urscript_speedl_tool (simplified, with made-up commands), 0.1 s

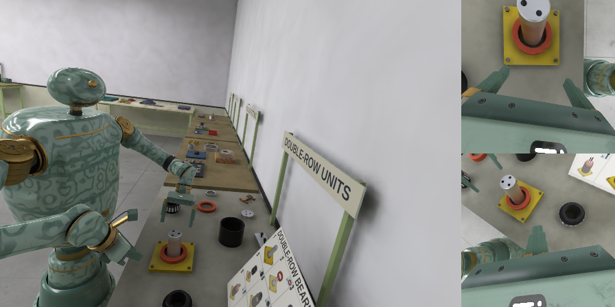R -205 510 558, 44 76 47, 74 0 -67, 0. L -152 583 849, -5 88 -47, -99 1 13, 110. Base. Camera 667, 4 29 96, 99 -13 0

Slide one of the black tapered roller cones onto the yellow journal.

right: speedl(in_tool([0.000, 0.000, 0.000, 0.00, 0.00, 0.00]), a=5)
right: rq_move(254)
left: speedl(in_tool([-0.181, 0.091, -0.099, 0.06, -0.54, -0.15]), a=5)
left: rq_move(0)
set_base([0.000, 0.000, 0.00])
